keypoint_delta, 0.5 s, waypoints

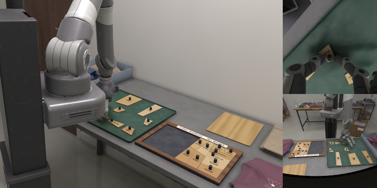R -136 677 1281, 0 100 3, -13 -3 99, 22, tips 0 -24 176, 30 124 157, 0 21 178, -30 125 157. Base. Camera 713, 3 40 92, 100 -8 0

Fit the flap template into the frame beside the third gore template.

R501502500498500510501501489t500506500i500500500m500494500r500500499
